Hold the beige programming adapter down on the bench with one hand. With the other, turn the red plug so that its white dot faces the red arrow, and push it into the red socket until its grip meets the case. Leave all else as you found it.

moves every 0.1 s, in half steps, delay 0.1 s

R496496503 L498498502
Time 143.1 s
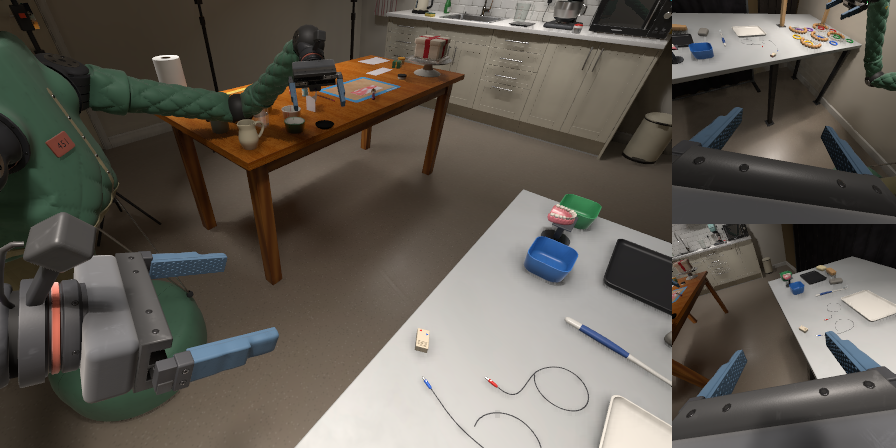C538 R478565303574541553559496419110e360640266 L490570458517551415402505483110e403613574

L498496500e501486506
R498496500 L496496501e496458527
Le494440537
Le491442536
R498496502 Le493440531
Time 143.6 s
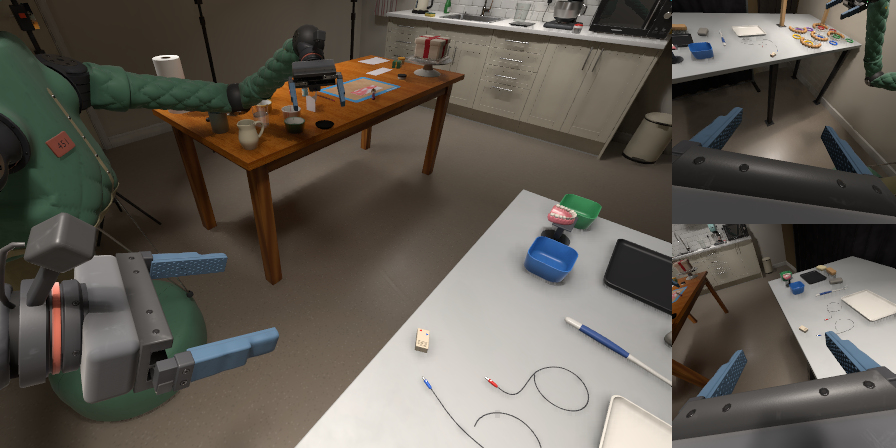C538 R478565303574541553559497419110e360640266 L490570458517551415402505483110e401601582

Le494438527
Le494436525
Le493440521
R496496501 Le495440517
Le494440515
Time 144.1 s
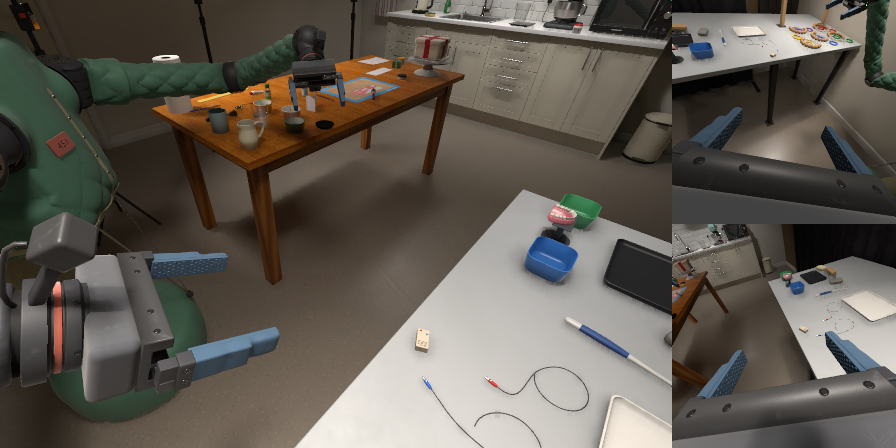C538 R478565303574541553559497419110e360640266 L490570458517551415402505483110e397583590

Le494440513
Le499440506
Le500458502
hold
hold
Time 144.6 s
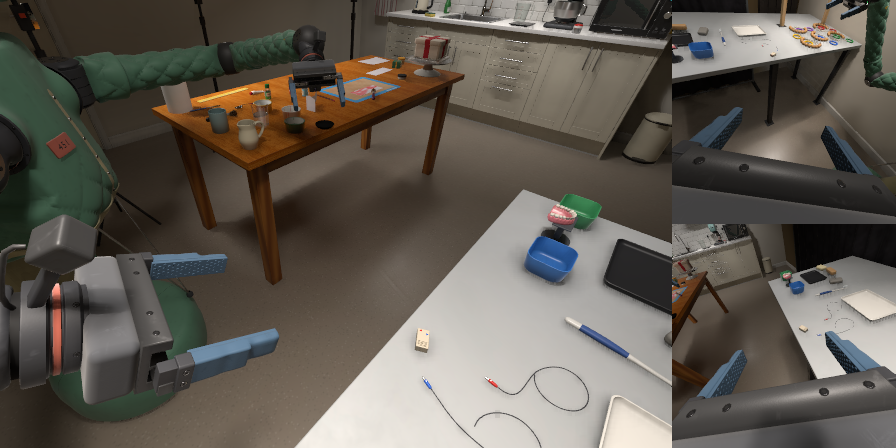C538 R478564303574541553559497419110e360640266 L490569458517551415402505483110e395570593

hold
hold
hold
R512504502500508502460 L505502479498496498460
R533512503501516506460 L513510453496494499460
R551522504502524510460 L521518426496490499460
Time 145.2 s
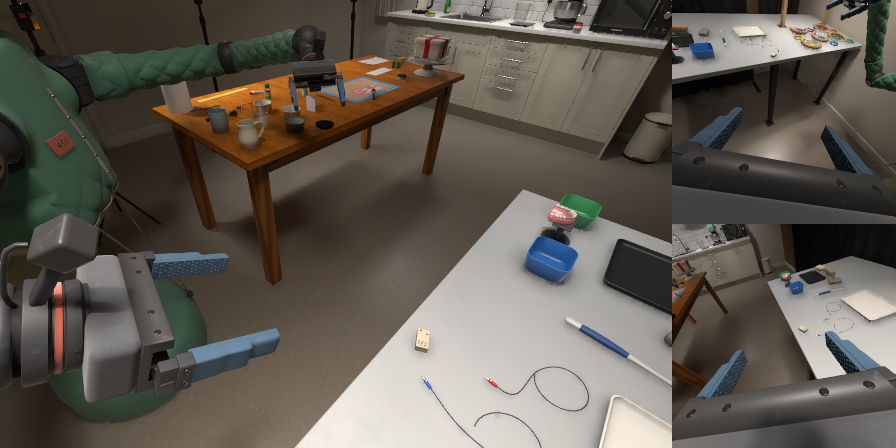C538 R480566303576542550556498417098e361639265 L491570455519550415402505482094e398571591

R563530504502530512460e504484489 L527522413496488499467e549496448
R567532504502532514463e517458479 L526524405493486497500e552492441
R567530504500532514500e520446473 L527524403493486497500
R565530504500534514500e529444477 L527524403493486497500
R570530505502534514500e533436479 L529522400493484497500
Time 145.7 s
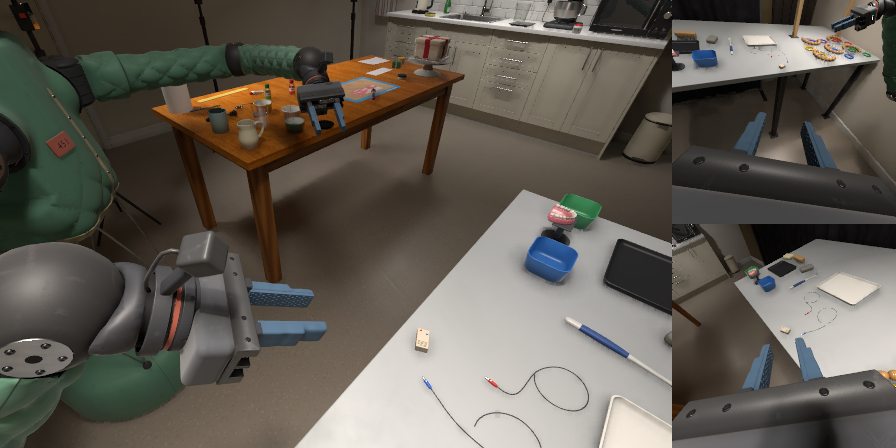C538 R499575304581552528531504405032e365628260 L500578430528545415405505471050e411567576

R570532505502534514500e540432482 L529524400493484497500
R565530504502534512500 L527524403493486497500
R557526505502530512500 L525520413493488497500
R547522505502526510500e539430488 L521518426494488499500
R545520503502524510500e541436494 L520516432496488499500
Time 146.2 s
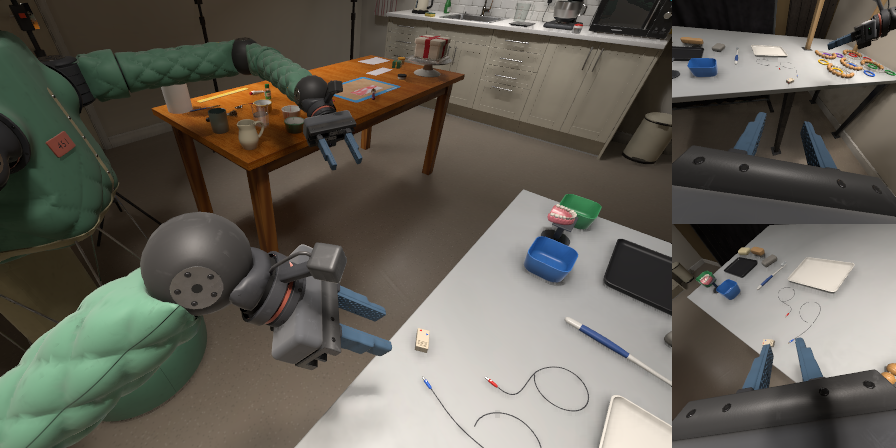C538 R518585306578562506500509400032e375609256 L508585404540540417409505459050e422560557

R543520501502524510500e552466510 L518514434495490497500
R543520501499524508500e565502528 L518514432495490497500
R547522505502526510500 L521518426496488499500
R556526506502528512500 L525522415494486499500
R564530506502532512500 L526524405493486497500
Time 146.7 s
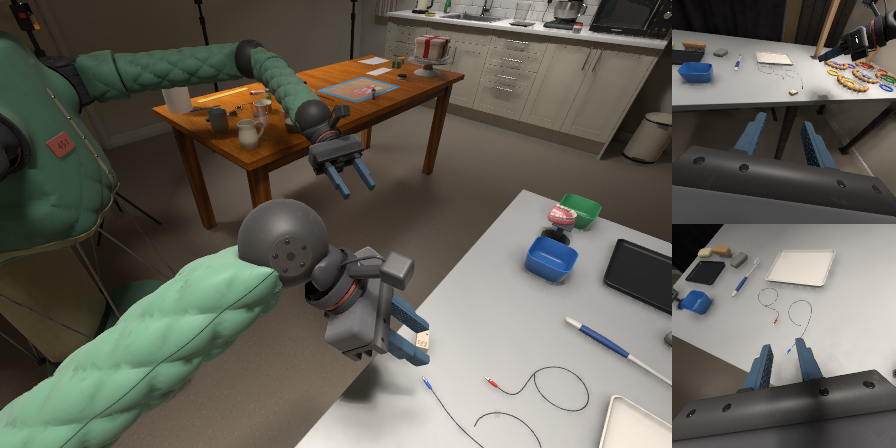C538 R531592306571570488476509403032e392608263 L515590384548536420414505450050e431567538

R566532508502534514500 L527524401493486497500e527594387
R562530507500534514500 L527522403493484497500e518586384
R562528509500532514500 L525522403493484497500e513586375
R562528509502532512500e586494572 L525524401491484497500e506584370
R558528507502532512500e573470555 L528524405491484497500
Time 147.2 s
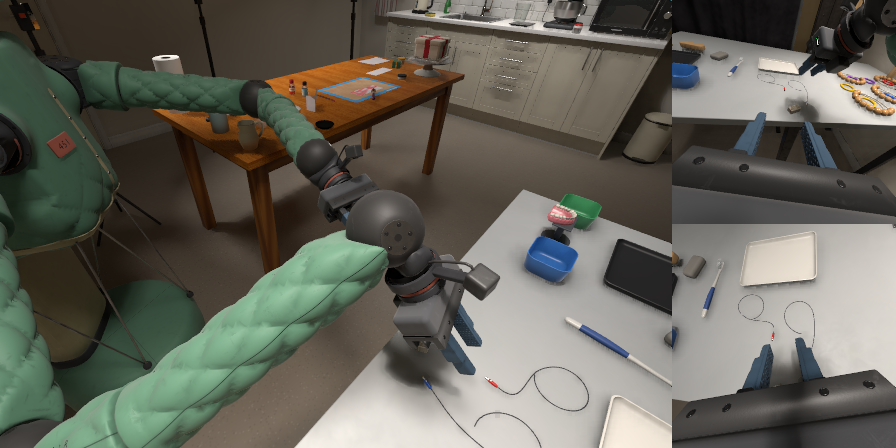C538 R550602308554579470447505416032e416612283 L524598357559530425421503439050e435589508

R552524506500530512500e568458548 L527524401493486497500
R537518506499522508500e553464538 L526522407493486497500
R523508503501514504500e535476527 L524520417493486497500
R509500503e519492517 L515512439495490497500
Re512502512 L508508460498494498500
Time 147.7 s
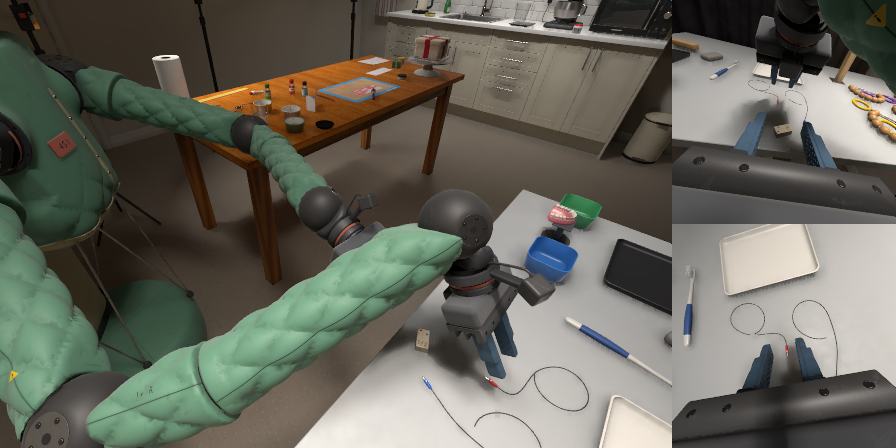C538 R561608309540583461430500429032e427603290 L532605332568525431429500430050e433602479

R497494505500500500500 L504502487
hold
hold
hold
hold
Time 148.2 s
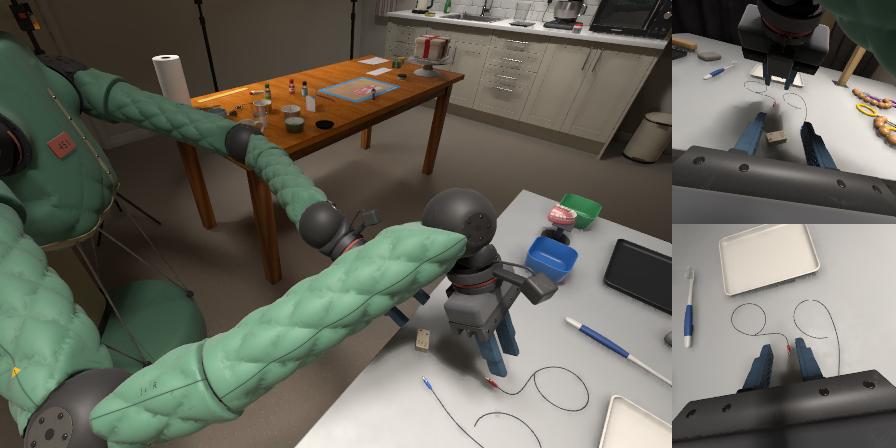C538 R561608309540583461430500429032e427603290 L533606329569524432430500428050e432603476

R498496500
L496496501
hold
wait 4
R496492501 L496494503
R494490501 L494492503
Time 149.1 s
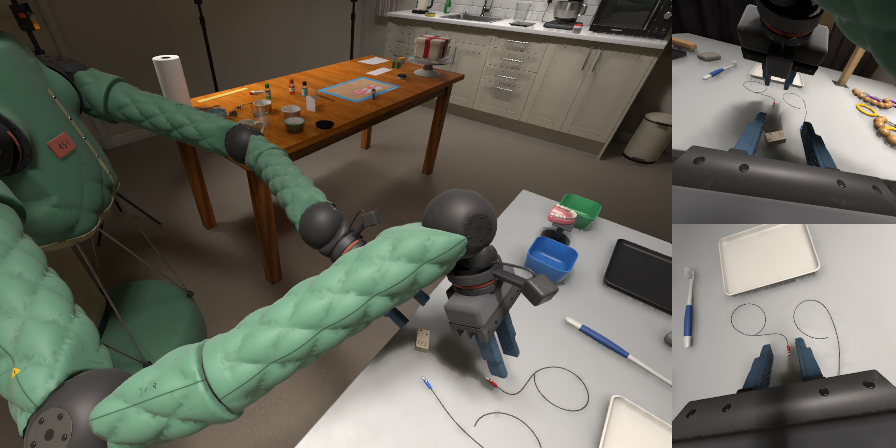C538 R561608309540583461430500429032e427603290 L533606328569524432430500428050e432603476

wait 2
R498496502
hold
R498500502505500503486e509494509 L501504492500498500460
R500508500512502510500e516484512 L509518478500498500460
R499516496519502517500e523486521 L512532472500500500460
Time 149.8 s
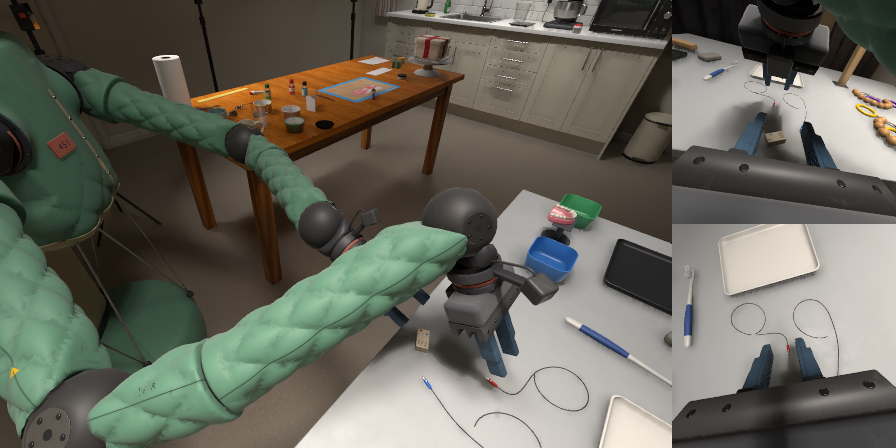C538 R561608309538585463430500429027e427601289 L533606327570524433431500428050e431604472

R501520496524502523500e529492532 L512540476500500500460
R502522498526504524500 L508534485500500498474
R500522500528504526500 L501522496
R500520500528502524500 L496506501
R500518498526502524500
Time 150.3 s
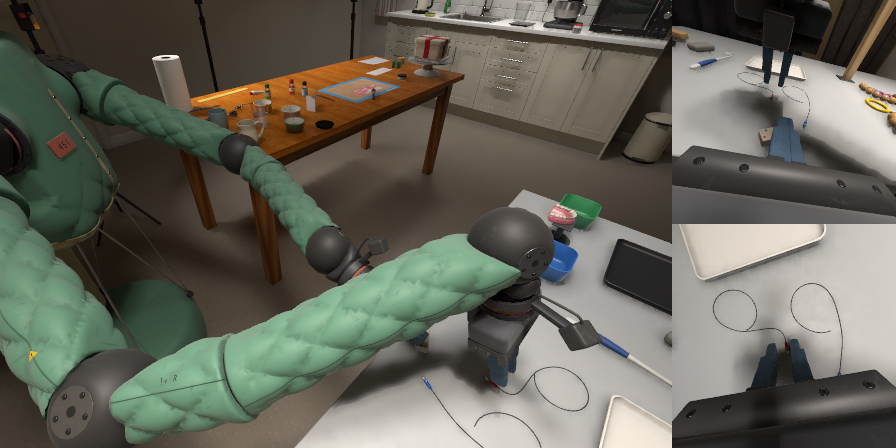C538 R562615308516597484428501431018e434599297 L536615322570524433431500428000e429607466

R498520498522502523500
R498524498517502518500
R498522500512502510500
R498512500
R498506500
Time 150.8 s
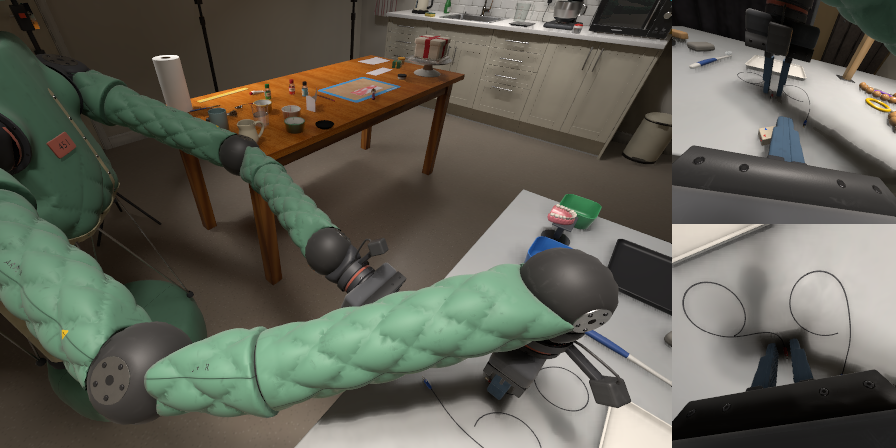C538 R562622307500600500426500432018e439597303 L536616322570524433431500428000e429607466

hold
L496498501
hold
hold
hold
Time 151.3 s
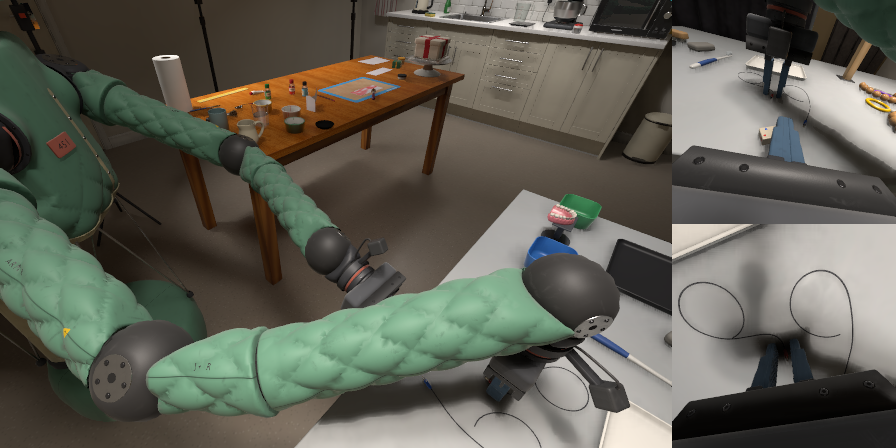C538 R562622307500600500427500432018e439597303 L536616322570524433431500428000e429607466

R496498503500500500497 L496500501
L496506501
L496508503
R498498502500500500497 L496510503
L498514502
R498498500500500500497 L498518502
